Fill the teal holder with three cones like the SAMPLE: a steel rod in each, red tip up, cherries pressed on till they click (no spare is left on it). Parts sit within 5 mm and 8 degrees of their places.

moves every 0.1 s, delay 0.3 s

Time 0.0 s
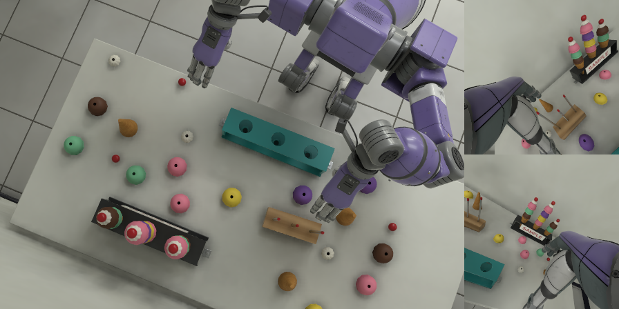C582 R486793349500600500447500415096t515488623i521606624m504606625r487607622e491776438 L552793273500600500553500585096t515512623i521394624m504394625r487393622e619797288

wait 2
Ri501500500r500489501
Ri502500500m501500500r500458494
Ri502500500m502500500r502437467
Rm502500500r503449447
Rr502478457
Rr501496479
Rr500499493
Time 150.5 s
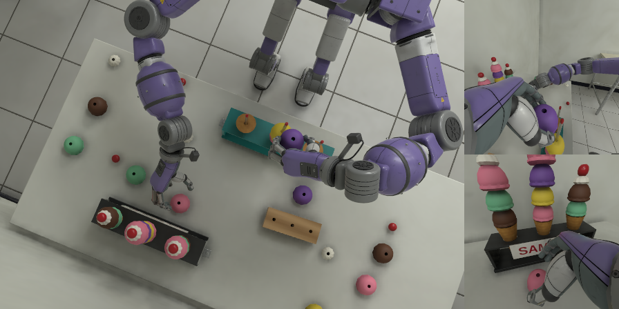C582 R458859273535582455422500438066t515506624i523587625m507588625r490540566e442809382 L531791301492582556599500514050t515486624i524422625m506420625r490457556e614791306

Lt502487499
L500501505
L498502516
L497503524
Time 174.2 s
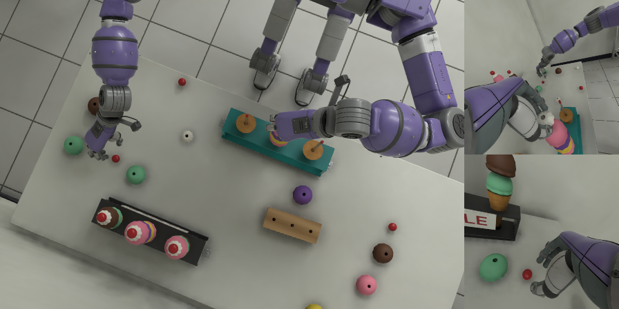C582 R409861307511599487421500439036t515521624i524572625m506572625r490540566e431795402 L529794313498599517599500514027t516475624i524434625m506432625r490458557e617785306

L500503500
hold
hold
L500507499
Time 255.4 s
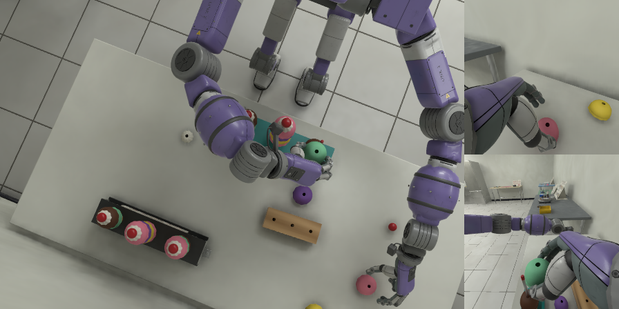C582 R545800295534582546580500440050t515515624i524580626m506580625r490542556e475789345 L596860210447582478461499592066t515494624i524413625m507413625r490460566e629809316

R512503516
R514504520
R513504519
R508504512
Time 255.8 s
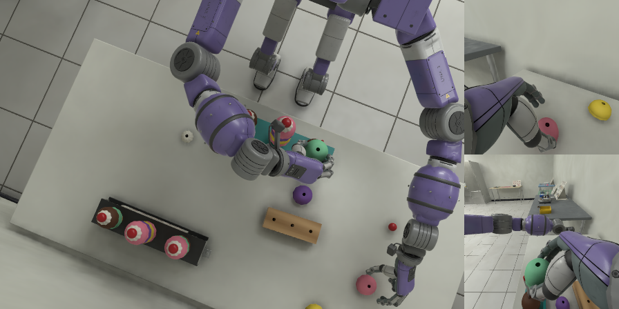C582 R547800297534582546580500440050t515515624i524580626m506580625r490542556e475790346 L596860210447582478461499592066t515494624i524413625m507413625r490460566e628809316

R503505504
R500506500
R500506499
R500506500
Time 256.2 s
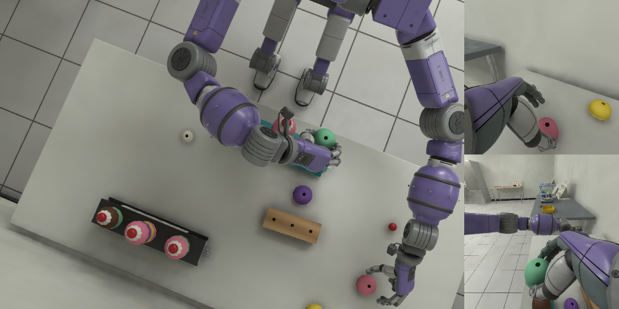C582 R551802303534582546580500440050t515515624i524580626m506580625r490542556e472793347 L596860210447582478461499592066t515494624i524413625m507413625r490460566e628809316

R500505500
hold
hold
hold
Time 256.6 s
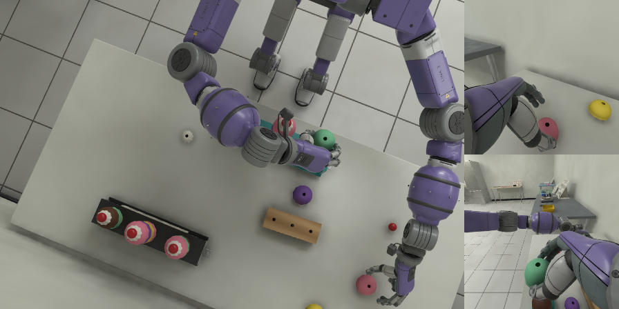C582 R551805303534582546580500440050t515515624i524580626m506580625r490542556e472795348 L596860210447582478461499592066t515494624i524413625m507413625r490460566e628809316

R501509500
R501520500e498509504
R501532500e497515506
R500538500e498519507
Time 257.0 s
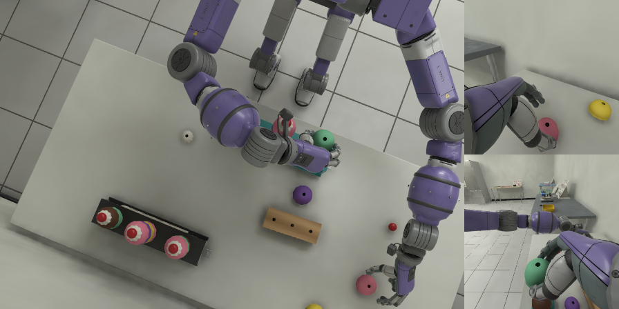C582 R551805303535582546580500440050t515515624i524580626m506580625r490542556e472796348 L596860210447582478461499592066t515494624i524413625m507413625r490460566e628809316

R500542500e500523507
R500539500e500520507
R500531500
R500521500t501509499i500495500m500495500r500501500
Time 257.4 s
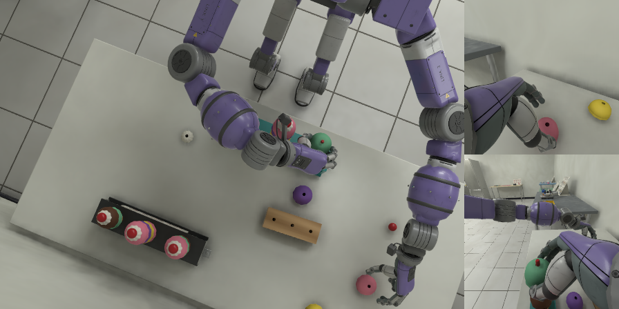C582 R552819303534582546580500440050t515515624i524580626m506580625r490542556e472801350 L596861210447582478461499592066t515494624i524413625m507413625r490460566e628809316

R500509500t500503500i500498500m500498500
Rt500499500i500501500m500501500r500499500
R500500500t500499500i500501500r500499500
Rt500498500i500502500m500502500
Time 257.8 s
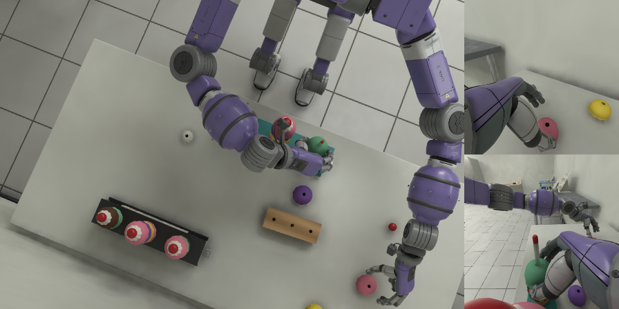C582 R552831303535582546580500440050t515515624i524580626m506580625r490543556e472808352 L596860210447582478461499592066t515494624i524413625m507413625r490460566e628809316

Rt500498500i500503500m500503500
Rt500495500i500505500m500505500r500500502
Ri500503500m500503500r500499505
Rr500498506
Rr500499506
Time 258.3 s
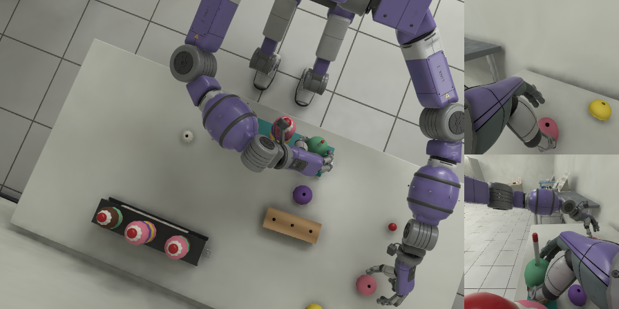C582 R552831303534582546580500440056t515512624i524583626m506583625r490542556e472808352 L596860210447582478461499592066t515494624i524413625m507413625r490460566e628809316

Rr500500505
hold
Rr500500502
hold
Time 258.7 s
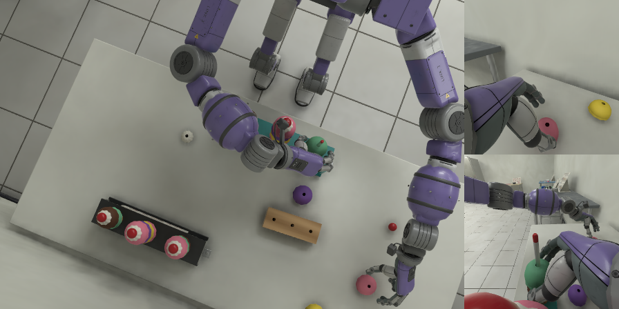C582 R552831303535582546580500440062t515508624i524585626m506586625r490540563e472808352 L596860210447582478461499592066t515494624i524413625m507413625r490460566e628809316

hold
R492494489
R483489478
R474487471499501500500
R468492473498501501500t500503500i500499500m500497500
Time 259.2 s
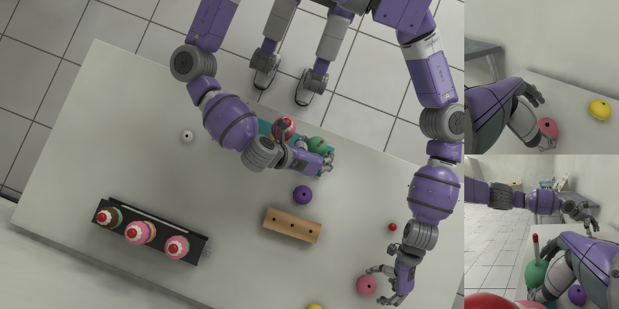C582 R551831303534582546580500440062t515508624i524585626m506586625r490540566e472808352 L596860210447582478461499592066t515494624i524413625m507413625r490460566e628809316

R461501478497502503500t500505500i500496500m500495500
R455512485496503504500
R451518490495504504500t500504500i500496500m500495500
R451519494494504504500t500504500i500496500m500496500e476502515
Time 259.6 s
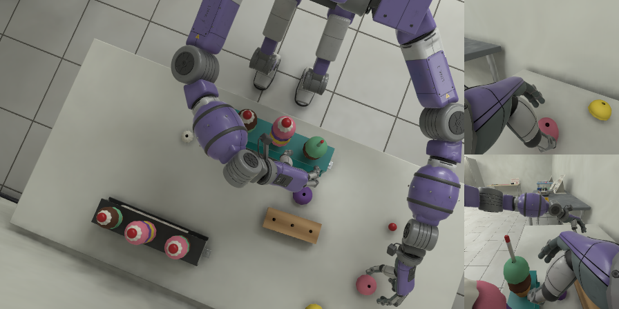C582 R540826292535583544579499439060t515509624i524585626m506584625r490540566e473803349 L596860210447582478461499592066t515494624i524413625m507413625r490460566e628809316

R452519498494504505500t500501500i500499500m500499500
R451520500495504505500t500506499i500496499m500497499r500500499
R452521504495504505500t500500499i500499500m501500500r501500500
R453521508495504505500t500504500i500497500m500497500
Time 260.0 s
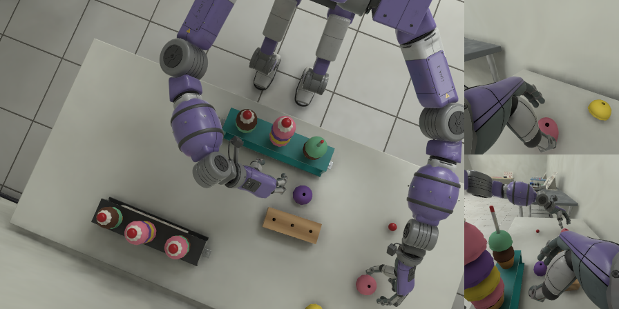C582 R520834288532588536576499435049t515515624i524579626m506578625r490540566e466803353 L596860210447582478461499592066t515494624i524413625m507413625r490460566e628809316

R454520513495504505500t500499500i500499500m500500501r500500501
R454521517495504505500i500499500e472506531
R456520521495504505500i500501500m500501500
R457520525496504505500i500501500
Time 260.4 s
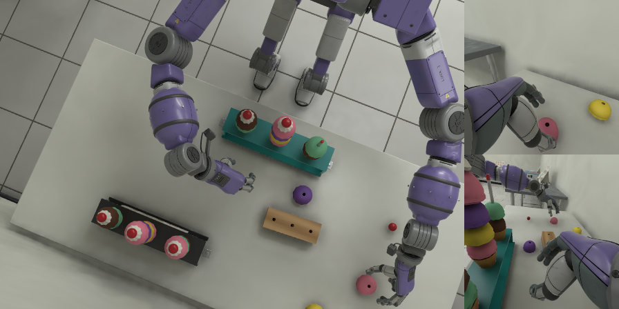C582 R499842290527592528572500430044t515517624i524577626m506577625r491540566e457806362 L596861210447582478461499592066t515494624i524413625m507413625r490460566e628809316

R460520527496504504500
R460521530496504505500
R463520533496504505500
R465518534496504505500
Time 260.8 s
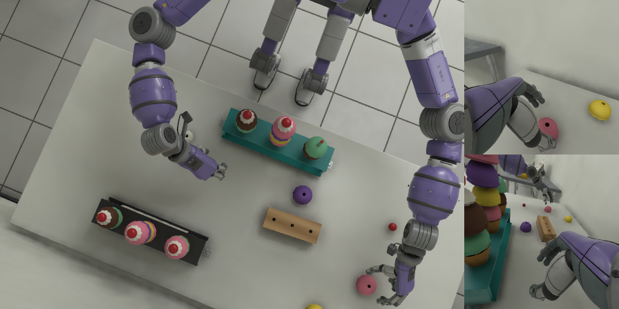C582 R481851299522596520567500426046t515516624i524577625m506577625r490540566e446809376 L596860210447582478461499592066t515494624i524413625m507413625r490460566e628809316

R470515529496503504500
R477512523497502503500e490494529
R488507513499502502500
R496503505
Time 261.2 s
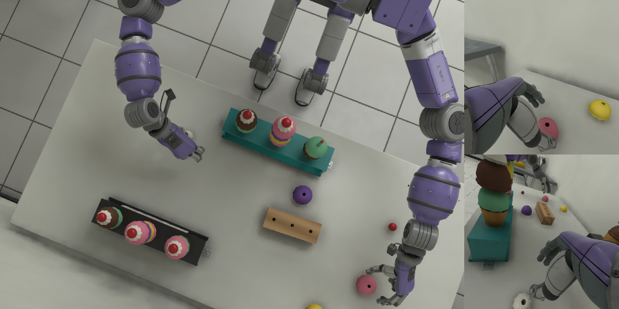C582 R465859313516598512563500422046t515516624i524577625m506577625r490540566e437811395 L596860210447582478461499592066t515494624i524413625m507413625r490460566e628809316

hold
hold
L498511499
L496521498
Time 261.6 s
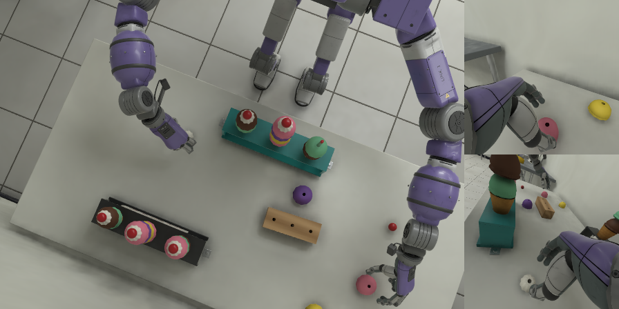C582 R461862317514599510561500421046t515516624i524577625m506577625r490540566e435809403 L596860210447582478461499592066t515494624i524413625m507413625r490460566e628809316

L495526499
L496522498
L497520499
L498516499
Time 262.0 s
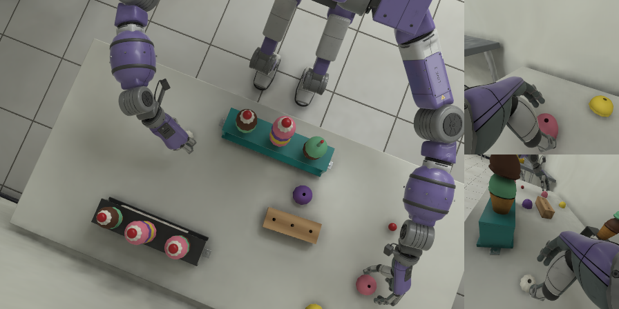C582 R461862317514599510561500421046t515516624i524577625m506577625r490540566e435809403 L595866210447582478461499592066t515494624i524413625m507413625r490460566e625811315

L499511499
hold
hold
Lt500497500i500503500m499503500
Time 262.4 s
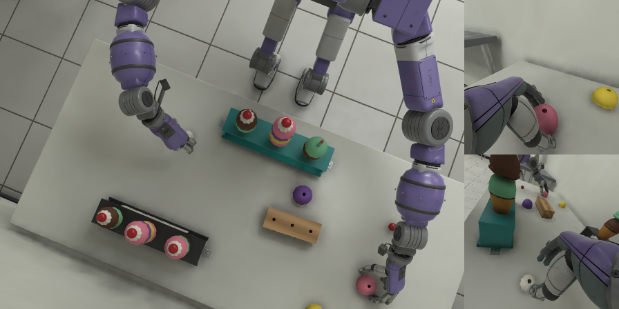C582 R461862317514599511561500421046t515516624i524577625m506577625r490540566e435809403 L594874210447582478461499592066t515494624i524413625m507413625r490460566e619814314

Lt500495500i500505500m499505500
Li500505500
Lt500495500i500505500m500505500
Lt500496500i500505500m500505500
Lt500496500i500505500m500505500
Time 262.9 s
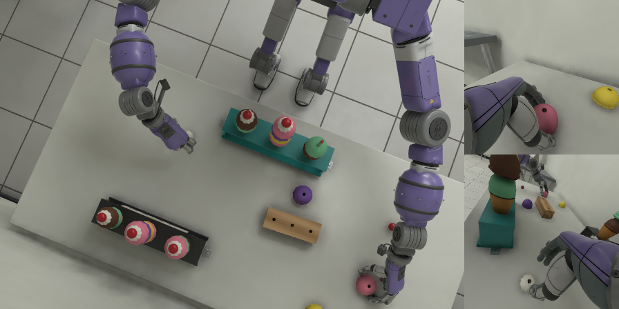C582 R461862317514599510561500421046t515516624i524577625m506577625r490540566e435809403 L594874209447582478461500592059t515491624i524417625m506416625r490460566e618814314

Lt500501500i500501500m500501500
Lt501496500i499501500m500501500
Lt501491499i499503499m500503499r500499498
Lt501487499i499505500m500505499r500500497
L500498500
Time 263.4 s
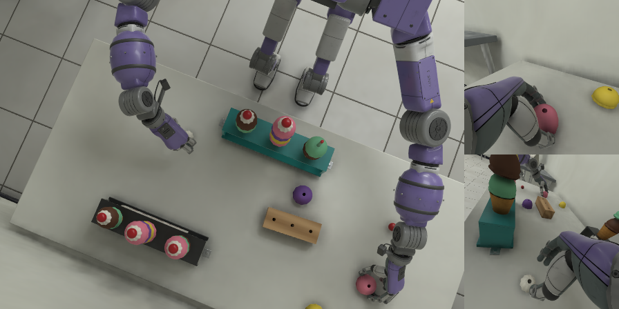C582 R461862317514599510561500421046t515516624i524577625m506577625r490540566e435809403 L594874209447582478461500592053t515489624i524421625m507420625r490460566e618814314

L499485501t500488499i500507500m499506500r500500497
L498470504499502500500m499507499r500500497
L495460513499506500500e540484510
L490460525500511500500r500500497
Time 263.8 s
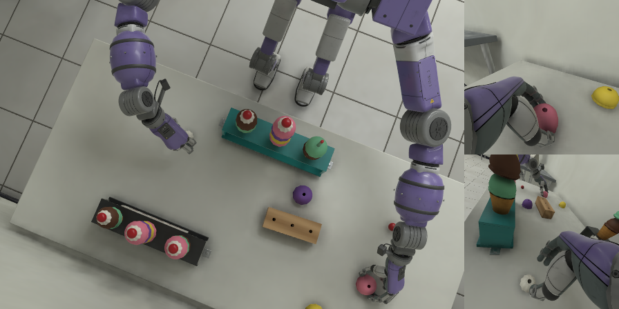C582 R461862317514599511561500421046t515516624i524577625m506577625r490540566e435809403 L594873210447582478461499592051t515486624i524421626m507420625r490460563e618814314

L486463535501516500500
L483465540501519500500
L482468542501520501500i499506499m500506499r500499498
L481467542500521501500
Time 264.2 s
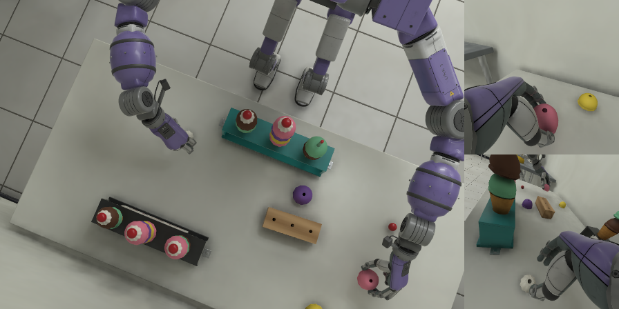C582 R461862317514598511561500421046t515516624i524577625m506577625r490540566e435809403 L591858217445582483471501596051t515487624i524422626m506420625r490460559e632809318

L482468542500521501500
L481468542501520501500r500499499
L481467542501520501500
L481466543501520501500
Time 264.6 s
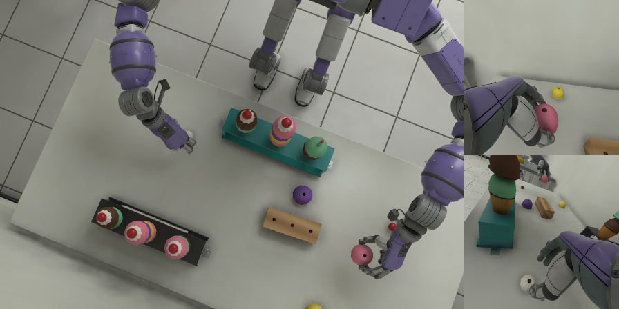C582 R461862317514598510561500421046t515516624i524577625m506577625r490540566e435809403 L584844234443582498498501600051t515487624i524422626m506420625r490459557e646802325

L481466542500521501500
L481467541500520500500
L480466542501521500500
L480466542501521501500
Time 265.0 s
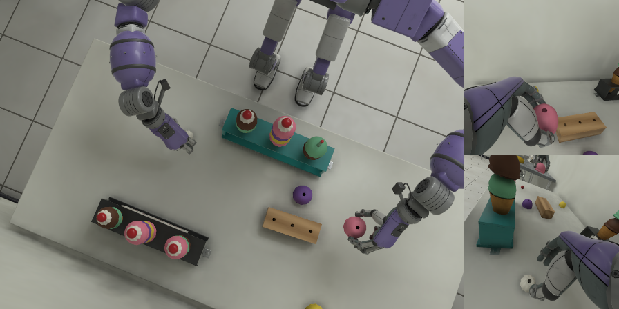C582 R461862317514598511561500421046t515516624i524577625m506577625r490540566e435809403 L576831253445582514525500597051t515487624i524422625m506420625r490458556e653796330

L480467542501520501500e501491499
L481467541500520501500e499491497
L481466542500520501500
L481467541500520501500
